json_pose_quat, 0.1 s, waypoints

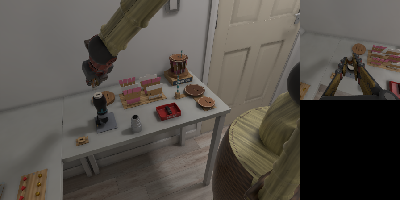R 636 345 265, 71 4 -70, 5 -100 0, 18. Base. Camera -70 489 667, 69 -39 -61, -53 -84 -6
{"arm": {"position": [0.636, 0.345, 0.265], "rotation": [0.011, -0.922, -0.022, -0.386], "gripper": 0.018}, "base": [0.000, 0.000, 0.000]}

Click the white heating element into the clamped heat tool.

{"arm": {"position": [0.639, 0.340, 0.241], "rotation": [0.007, -0.922, -0.021, -0.386], "gripper": 0.000}}
